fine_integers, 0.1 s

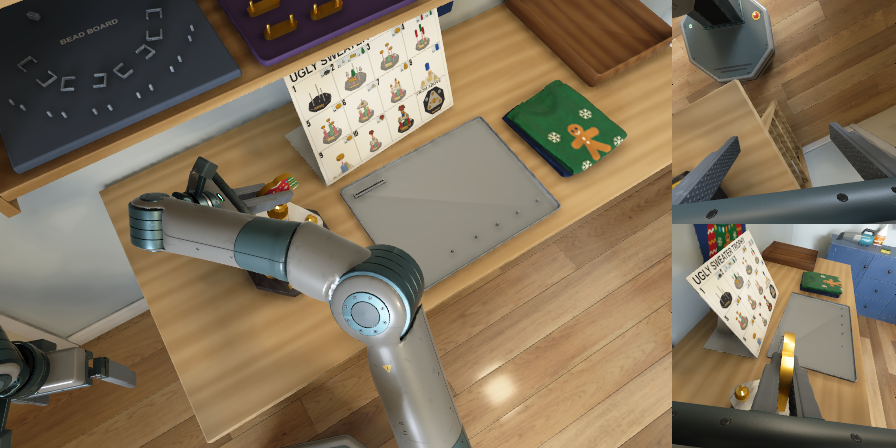R 680 -63 269, 38 -70 -60, -87 -48 1, 11. L 405 299 240, 0 0 -100, 0 100 0, 128. Base. Camera 238 -85 1054, 42 -7 -91, -19 -98 -1
68018,-6279,26875,21247,-12460,10520,1139,40491,29934,23999,20,-31402,-7,12800,0,0,0

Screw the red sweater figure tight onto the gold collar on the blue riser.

68066,-5342,26551,20670,-13186,10316,0,40486,29877,24029,18,-31399,-9,12800,0,-6,3
